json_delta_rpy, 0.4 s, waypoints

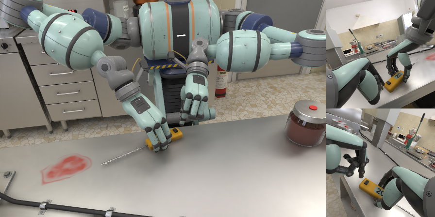R 509 -134 15, -6 18 -98, 88 47 3, 31, tips 16 23 124, 21 70 125, 4 69 125, -13 67 121. L 478 -65 39, 31 -34 -89, -94 0 -33, 0, tips 21 -44 80, 17 -48 125, 6 -44 74, -10 -40 66. Camera 973 -162 433, -82 8 -57, 13 99 -5

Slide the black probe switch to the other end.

{"right": {"position": {"x": -15.1, "y": 23.8, "z": -1.0}, "rotation": {"roll": 0.2, "pitch": 0.2, "yaw": -1.2}, "grip": 0.17, "thumb": {"thumb_x": -0.3, "thumb_y": 11.0, "thumb_z": -2.3}, "index": {"index_x": 0.1, "index_y": -8.6, "index_z": -2.0}, "middle": {"middle_x": 0.0, "middle_y": -1.5, "middle_z": 0.1}, "ring": {"ring_x": 0.6, "ring_y": -2.5, "ring_z": -0.4}}, "left": {"position": {"x": -12.6, "y": 24.0, "z": -0.3}, "rotation": {"roll": 0.0, "pitch": 0.0, "yaw": -1.3}, "thumb": {"thumb_x": 0.0, "thumb_y": -0.1, "thumb_z": -0.1}, "index": {"index_x": -0.1, "index_y": -0.1, "index_z": -0.1}, "middle": {"middle_x": 0.0, "middle_y": 0.1, "middle_z": 0.2}, "ring": {"ring_x": 0.0, "ring_y": 0.0, "ring_z": -0.1}}}
